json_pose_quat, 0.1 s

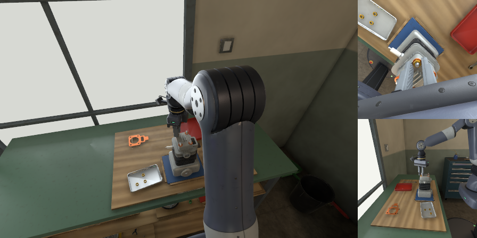R 528 16 233, -1 0 -100, 87 -49 0, 19. Base. Camera 23 133 757, 73 -18 -65, -24 -97 0
{"arm": {"position": [0.528, 0.016, 0.233], "rotation": [0.000, -0.863, -0.505, 0.003], "gripper": 0.019}, "base": [0.000, 0.000, 0.000]}

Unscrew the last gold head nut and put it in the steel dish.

{"arm": {"rotation": [-0.001, -0.739, -0.674, 0.004], "gripper": 0.000}}
